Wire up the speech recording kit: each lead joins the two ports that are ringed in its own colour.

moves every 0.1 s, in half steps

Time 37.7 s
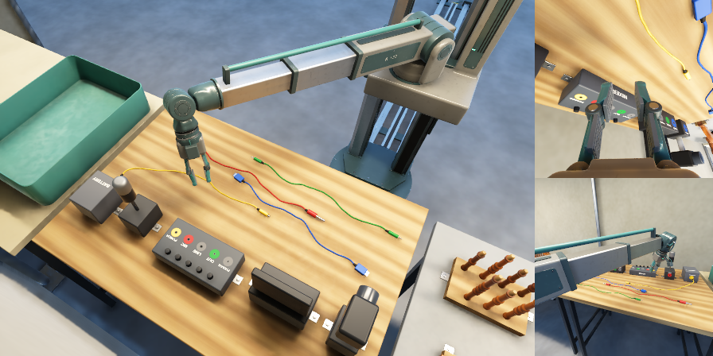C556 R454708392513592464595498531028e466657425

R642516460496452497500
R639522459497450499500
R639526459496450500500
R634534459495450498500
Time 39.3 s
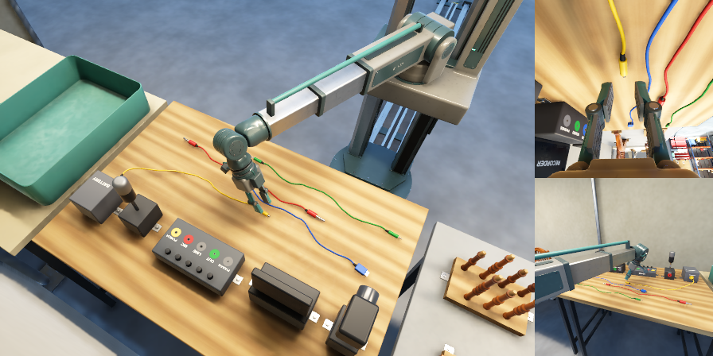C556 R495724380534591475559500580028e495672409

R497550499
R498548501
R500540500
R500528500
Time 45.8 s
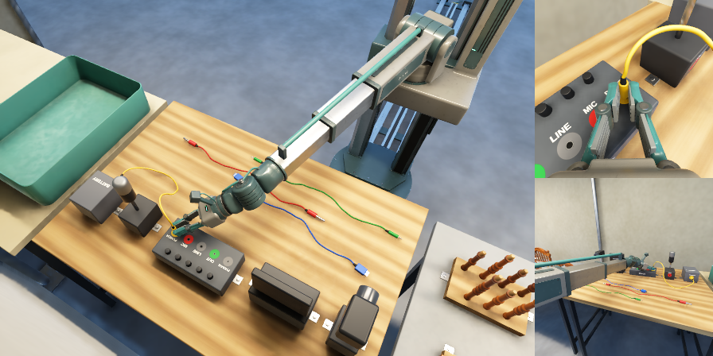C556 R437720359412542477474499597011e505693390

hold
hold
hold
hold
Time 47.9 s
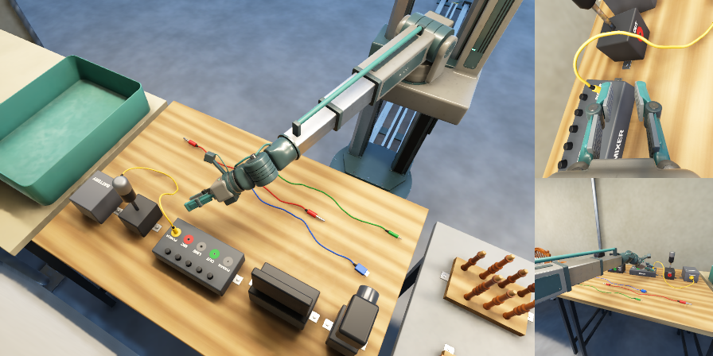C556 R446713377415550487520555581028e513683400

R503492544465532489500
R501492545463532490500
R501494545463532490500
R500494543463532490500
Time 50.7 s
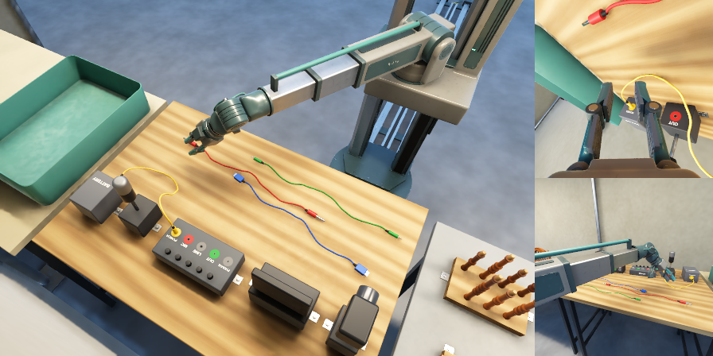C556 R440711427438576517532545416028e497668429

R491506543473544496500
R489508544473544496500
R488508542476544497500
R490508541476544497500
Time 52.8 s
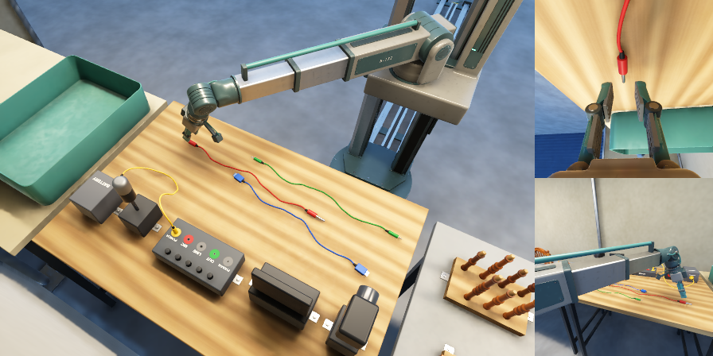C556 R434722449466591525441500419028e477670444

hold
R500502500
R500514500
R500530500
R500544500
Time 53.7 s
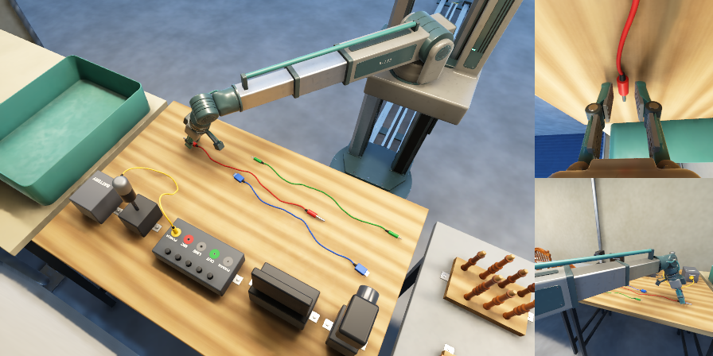C556 R434732449466591525441500419028e477679444

hold
hold
R500500500500500500472
hold
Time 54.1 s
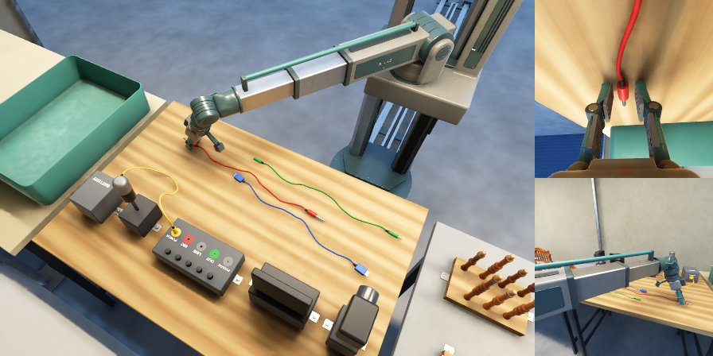C556 R434733449466591525442500419028e477680444

hold
hold
hold
hold
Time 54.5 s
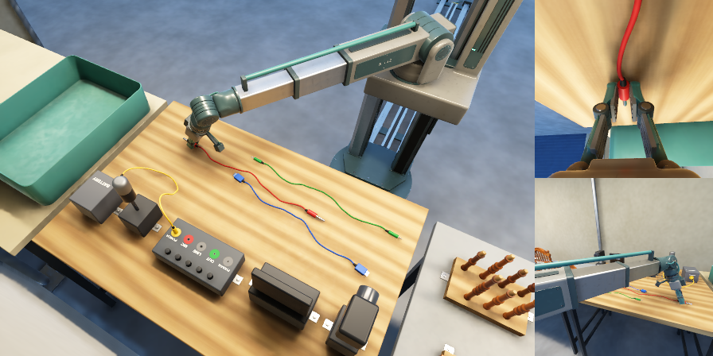C556 R434733449466591525441500419014e477680444

R500498500
R500492500500492500500
R501482497500482500500
R499466494500468500500
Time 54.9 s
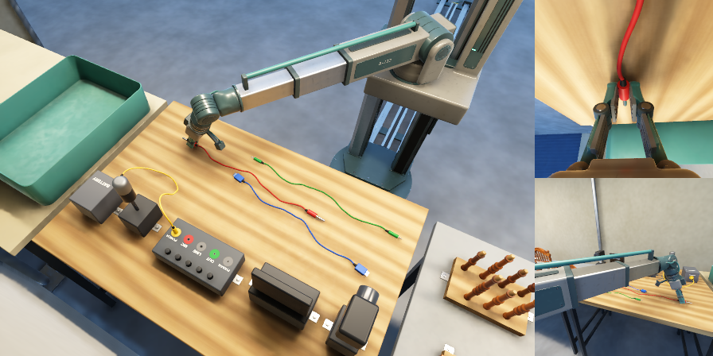C556 R434731449465591523446500416013e477679445

R498452488500458500500
R495442478500452500500
R492440468500450500500
R489442458500448500500
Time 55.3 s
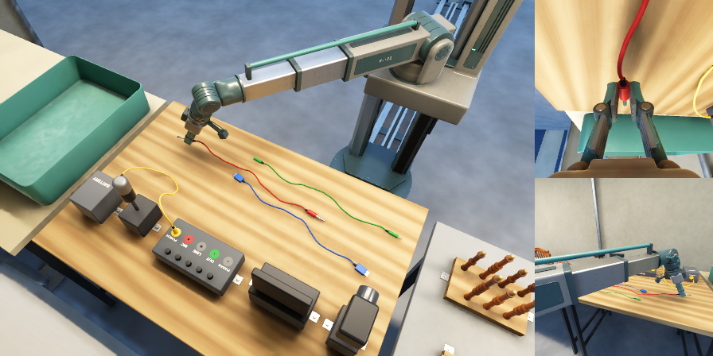C556 R433722445460591513470500405013e479672447

R488448452500448500500
R488454443498448501500
R486460439498448501500
R484470434498448501500
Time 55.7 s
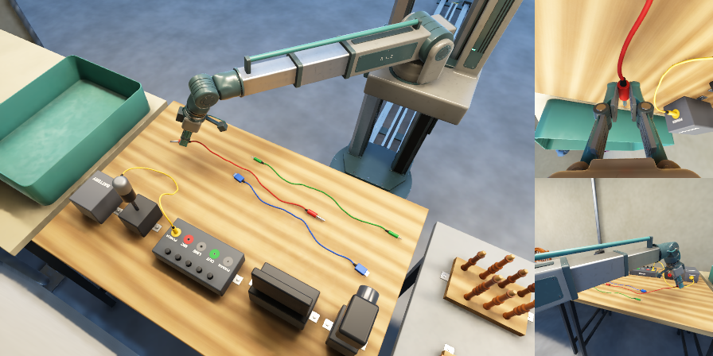C556 R432716437458591502496500400013e479665445

R483476432500448500500
R482486431500448500500
R481492429500448500500
R479502430500448500500
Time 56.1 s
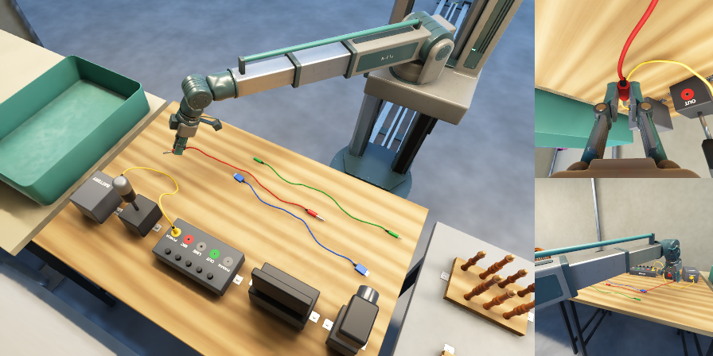C556 R428712424460591488529500404013e475662441

R479508430500448500500
R478516432500448500500
R479524434498448501500
R479530439498448501500
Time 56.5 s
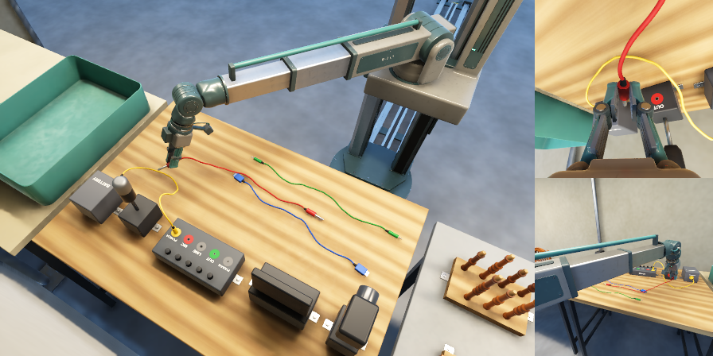C556 R425715414464591478552500415013e469664437

R478536441500448500500
R479540448500448500500
R481542451500450500500
R485538463500452500500
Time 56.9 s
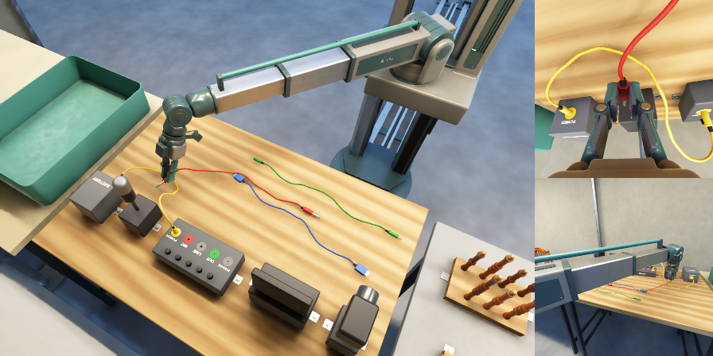C556 R422721405472591469575500433013e461670433

R489528474500458500500
R493518486500470500500
R496510493500482500500
hold
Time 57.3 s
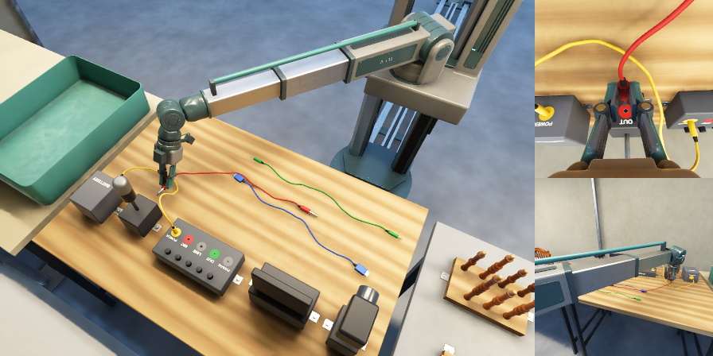C556 R420725402479591464586500450013e456673432

hold
hold
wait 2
R494500488
R485500476
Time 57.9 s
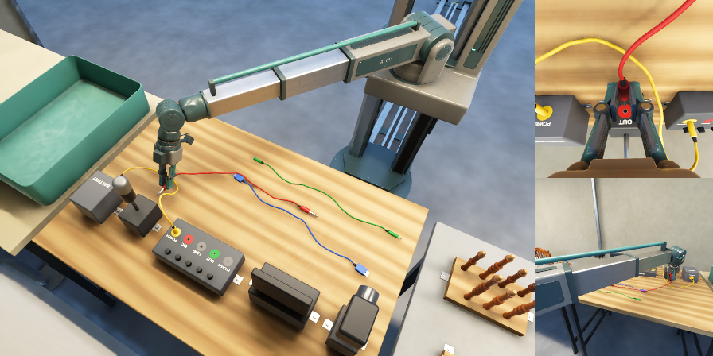C556 R420725401479591464587500450013e455673432

R481502467
R480502465
R484500470
R487500475
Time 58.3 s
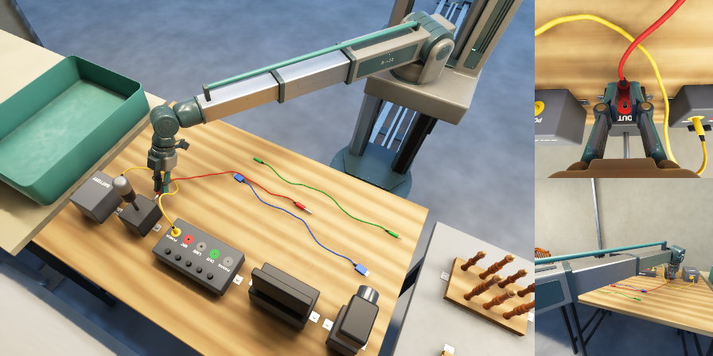C556 R417725396479591464587500450013e452673427

R489500479
R490500481
R493500486
hold
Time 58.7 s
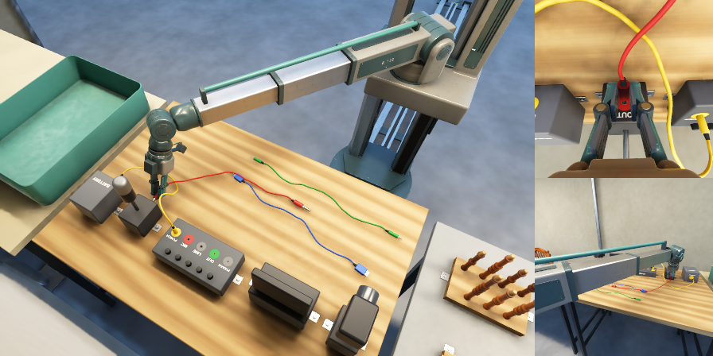C556 R415725393479591464587500450013e450673424

hold
hold
R492500484
R483500473
R478500462
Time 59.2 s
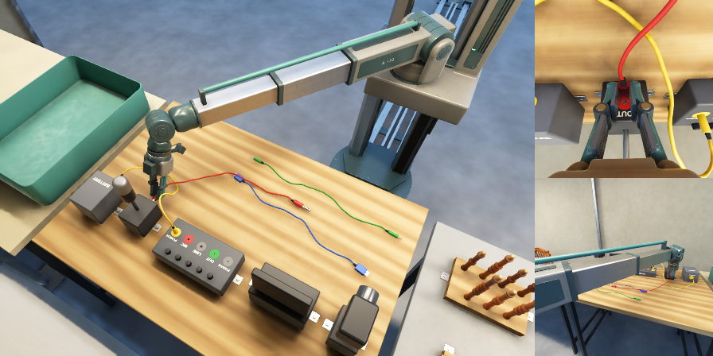C556 R415725392479591464587500450013e449673422

R477500460
R480500465
hold
R495500491
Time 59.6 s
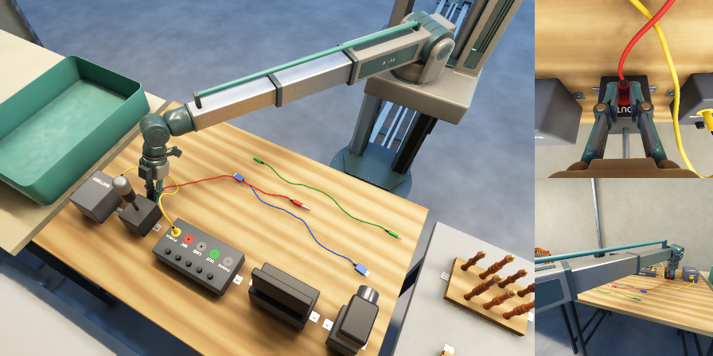C556 R413725389480592465587500450014e446673419

R501500502
R502500504
hold
hold
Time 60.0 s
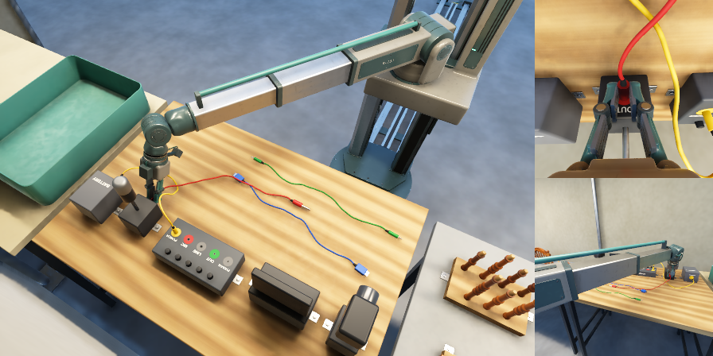C556 R413725389479591464587500450013e448673420

R502500499500500500517
hold
hold
R501500502
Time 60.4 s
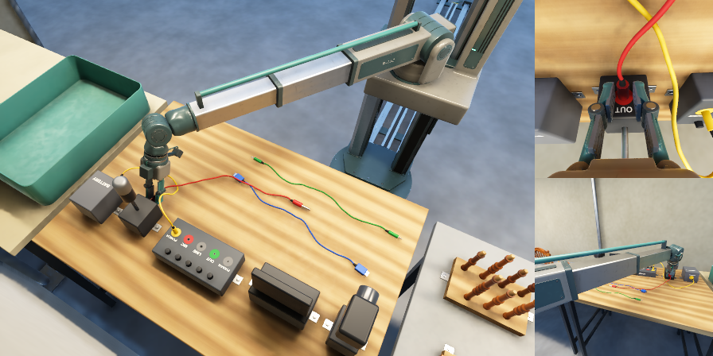C556 R413725389479591464587500450029e448673420

hold
hold
R502492504
R506480508
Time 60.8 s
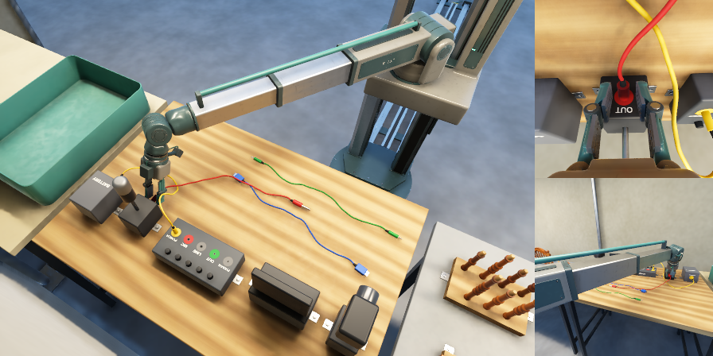C556 R413725389479591464587500450031e448673420

R517458516500496500500
R537432523500488500500
R560414528500478500500
R582406527499466498500
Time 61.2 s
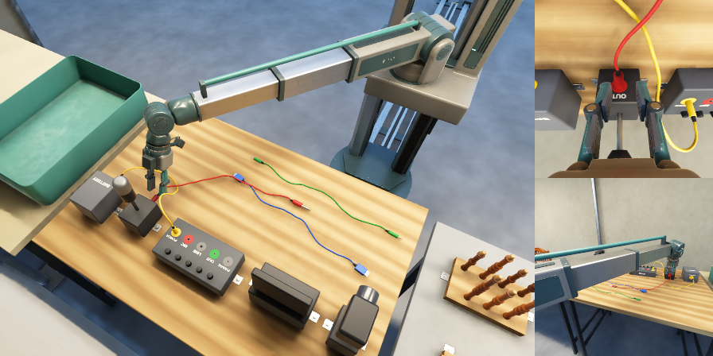C556 R418716392481591463589500455031e452665424

R600414522499458498500
R612424516499452498500
R622436509500450500500
R628446503500450500500
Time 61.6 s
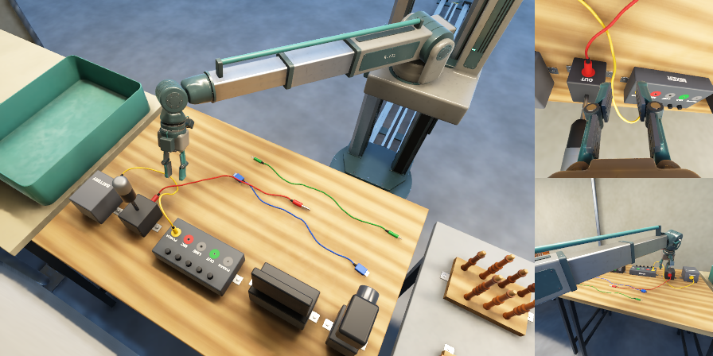C556 R435702395491591459598500478031e463653429

R632458498500452500500
R636466497500452500500
R639476493499450498500
R640482492499450498500
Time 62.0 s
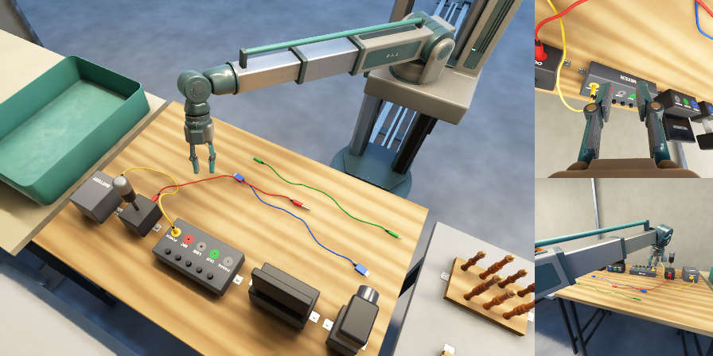C556 R457696395502591458600500506031e478648430

R639490490499450498500
R640498488500452500500
R639508486500452500500
R638516484500452500500
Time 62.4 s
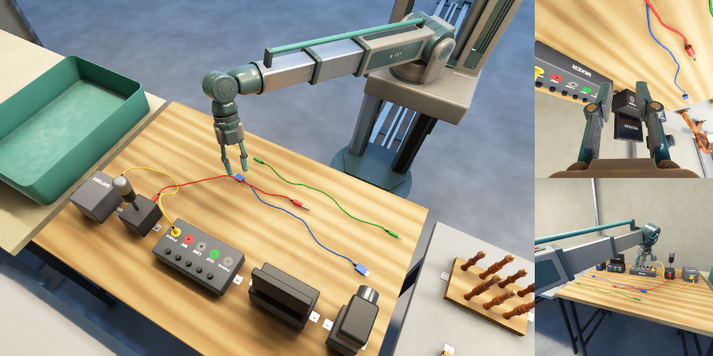C556 R480695393513591460594501533031e494648428

R637526485499450498500
R634534484499450498500
R628548485502450499500
R622562483502452499500
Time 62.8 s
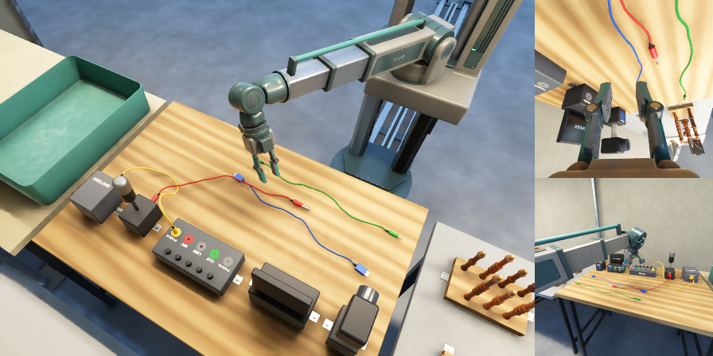C556 R503700390524591465581500558031e509652424

R607578485500452500500
R588592488499452498500
R563590492499454498500
R538578496500458500500
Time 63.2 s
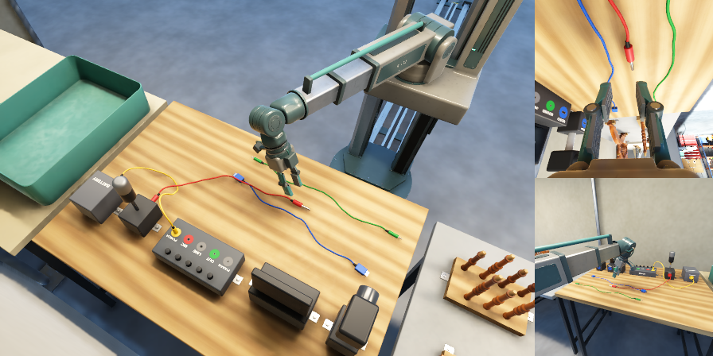C556 R517712388532591472565500576031e519664419

R520556499500466500500
R507534501500478500500
R501518502500488500500
R500506500
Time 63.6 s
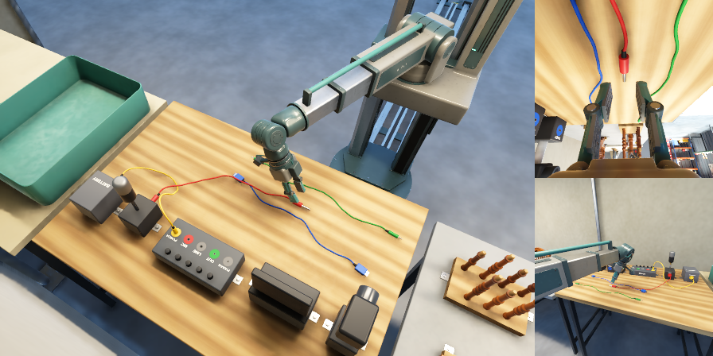C556 R521721388537591478551500586031e519670416

hold
hold
hold
R500514500500502500500
R500530500500504500500
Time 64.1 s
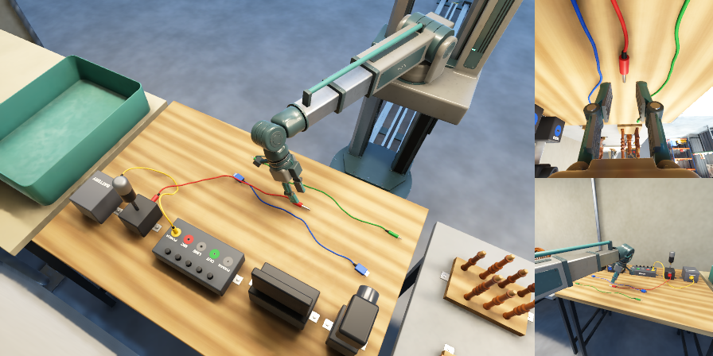C556 R521722388537591479550500587031e519671416

R500544500
R500550500500504500500
R500548500
R500540500
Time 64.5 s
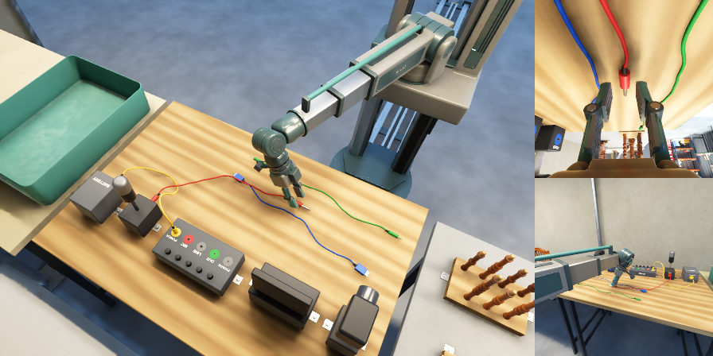C556 R521730388536591478551500586031e519677416

R500528500
R500514500
hold
R500500500500500500469
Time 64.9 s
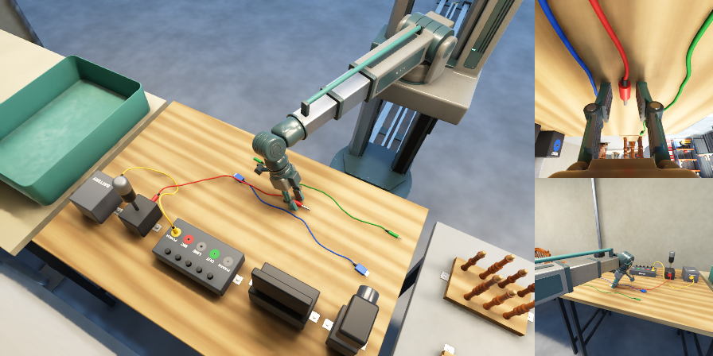C556 R521733388536591478552500586031e520680416

hold
hold
hold
hold
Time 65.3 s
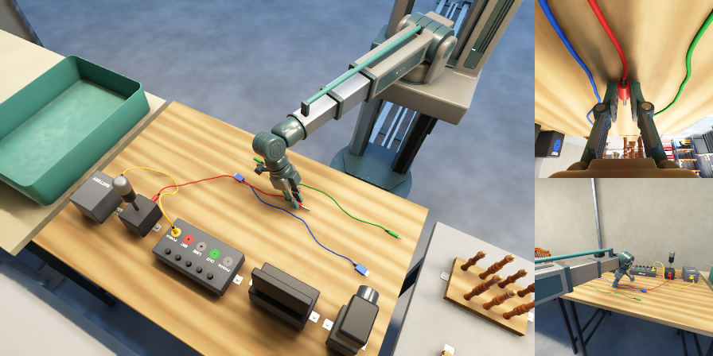C556 R521733388536591478552500586014e519680416

hold
R500498500501500502500
R500490500502498508500
R497478499503494514500
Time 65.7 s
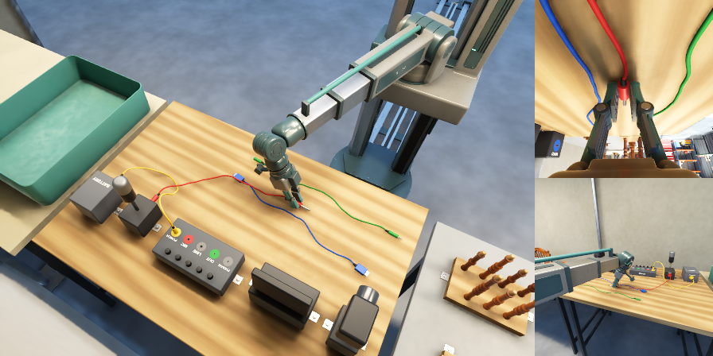C556 R521733388535591478551501586013e520680416

R488456495505490527500
R477438490505486536500
R461428482506482542500
R447428476505482545500
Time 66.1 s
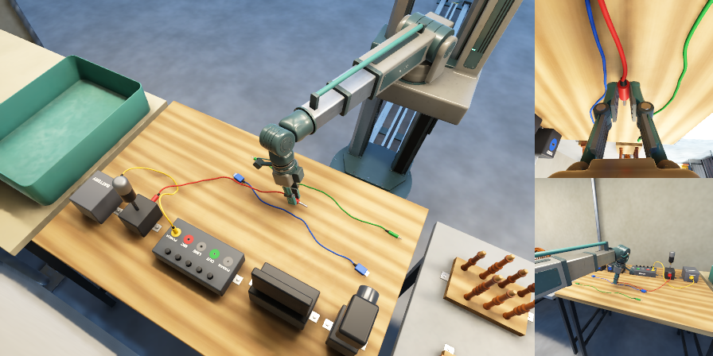C556 R518724387520596483545507589013e525670413

R437432470506482546500
R429440467506482546500
R423446466506482546500
R419452461506482546500
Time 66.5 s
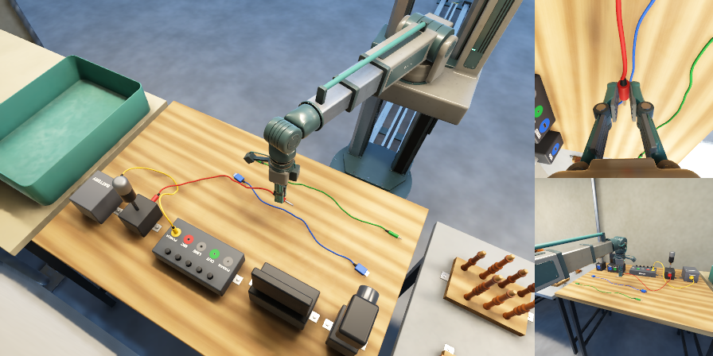C556 R507714382496599487532513594013e526660406

R416458460506482546500
R415462459506482546500
R413466460506482546500
R412470458505482545500
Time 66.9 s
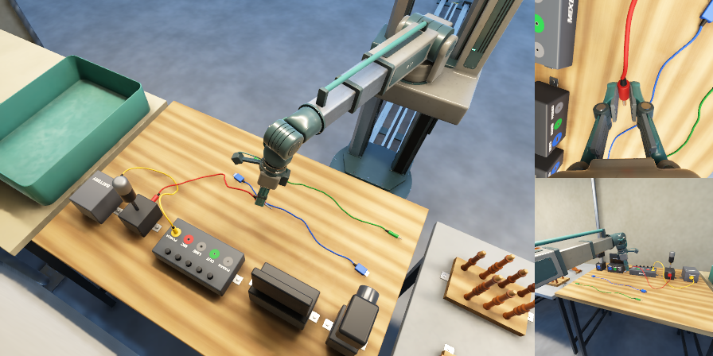C556 R493707375472595489519516597013e526656399

R412474458505482545500
R411478459506482546500
R411480459506482546500
R410482457506482546500
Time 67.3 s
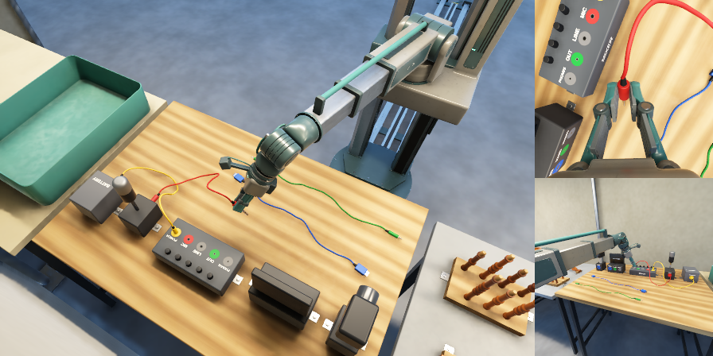C556 R478703368450586488504516599013e523657393

R410486457506482546500
R410492457506482546500
R410496457506482546500
R411500459506482546500
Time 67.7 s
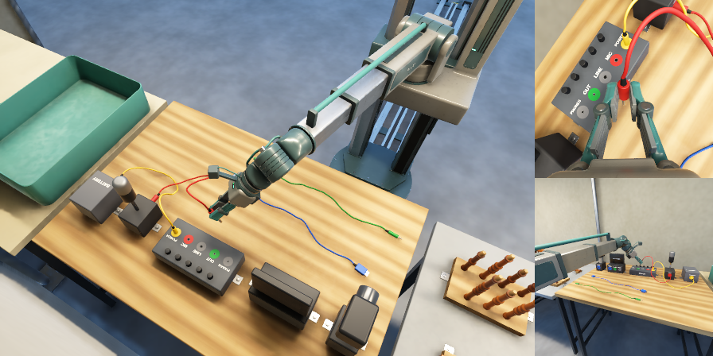C556 R465702362433573486492512599013e519663388

R413508460506482546500
R418514464505482545500
R434518473506484542500
R452518482503486537500
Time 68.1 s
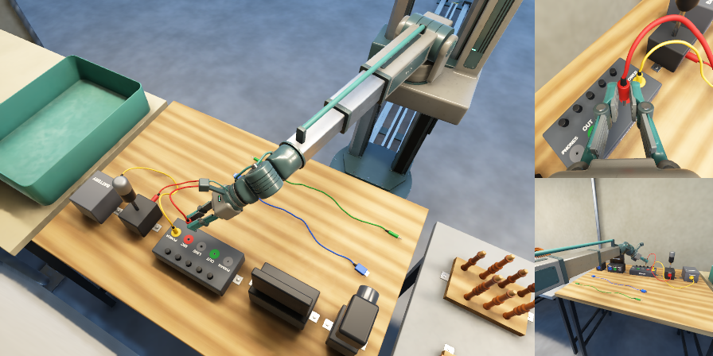C556 R449703355417552480479504598013e514673385

R475514491502490526500
R488508495501494515500
R495504498
hold
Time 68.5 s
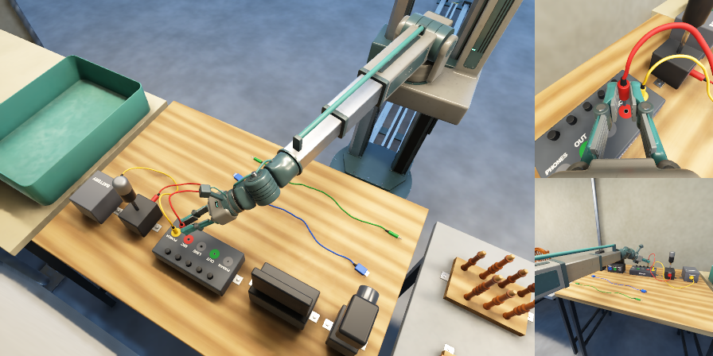C556 R446705354413543477474500597013e513680385

hold
hold
R500514500501500502500
R500528500
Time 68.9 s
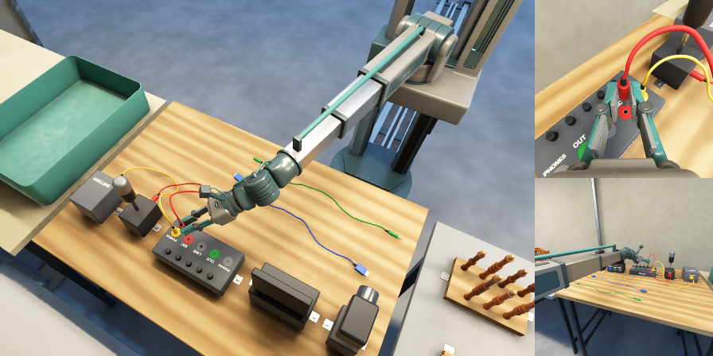C556 R446706354412542477474500597013e513680385

R500538500
R500540500
R500534500
R500528500
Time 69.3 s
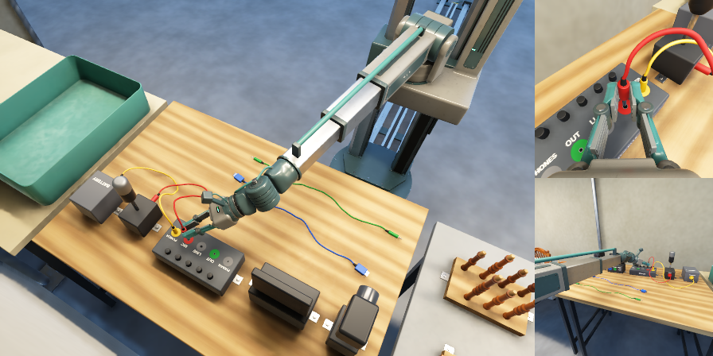C556 R446712354412542477474500597013e513686385

R500524500
R500522500
R502518499
hold
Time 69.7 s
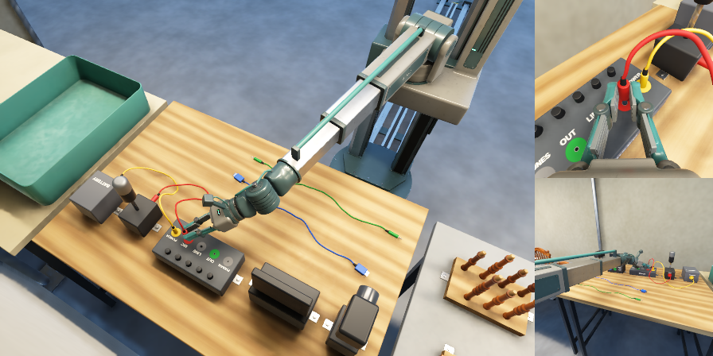C556 R446715354412542477474499597014e513689385

hold
hold
R500518500
R500532500
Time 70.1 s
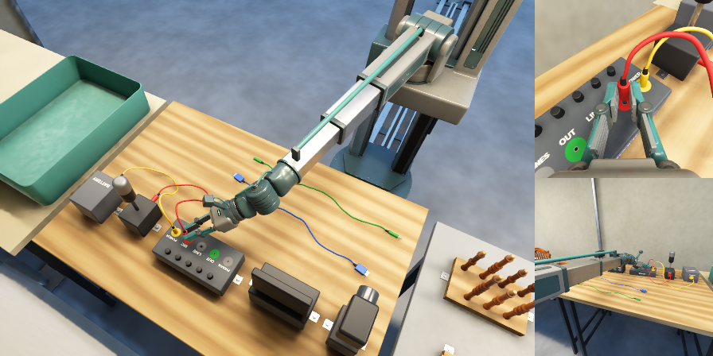C556 R446716354412541477474499597014e513690385

R500546500
R499548498
R499542498
R499528498
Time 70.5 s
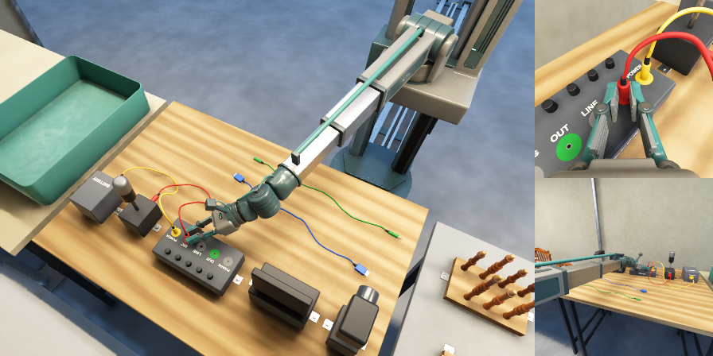C556 R446720354411540477474499597014e513695385

R499508498
R499498498
R499496498
hold
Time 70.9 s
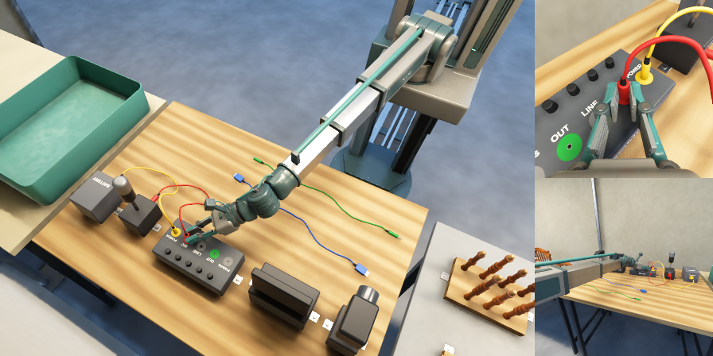C556 R446720354412542477474499597014e513694385

R499496498
hold
R499496498500498500500
hold
hold
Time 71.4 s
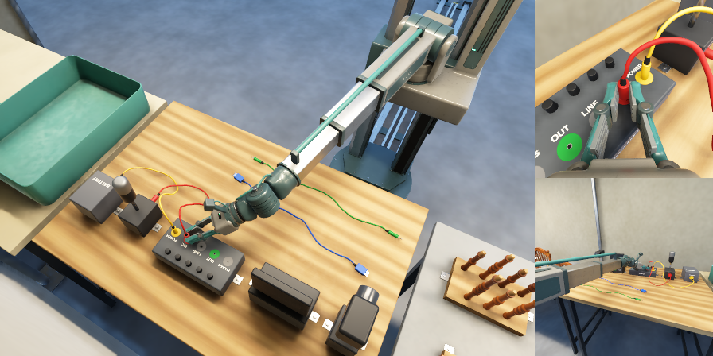C556 R446720354412542477474499597013e513693385

hold
R499496498500500500517
hold
hold
hold
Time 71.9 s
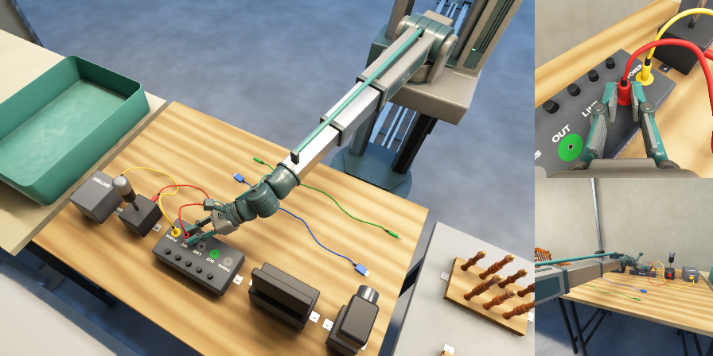C556 R446720354413543477474499597022e513693385

hold
hold
R505496502
R515492503
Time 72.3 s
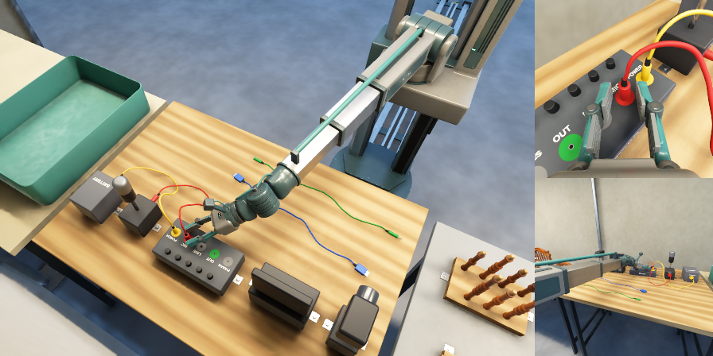C556 R446720354412542477474499597031e513693385

R536486508498502496500
R560478511497504490500
R581472512494508480500
R595468509492514468500
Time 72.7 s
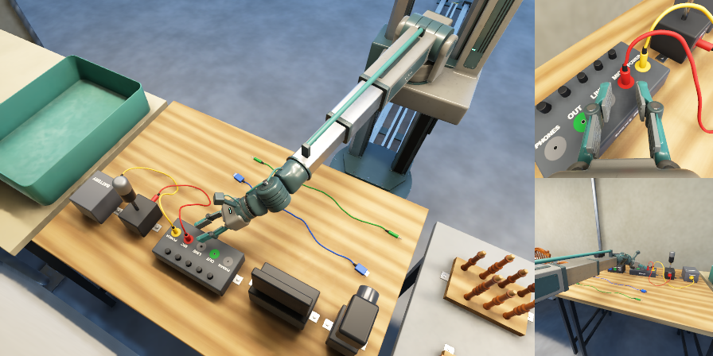C556 R456716355415547478477503597031e520688386

R604472504490518460500
R606474501489518454500
R609478497489518454500
R608480495488520452500
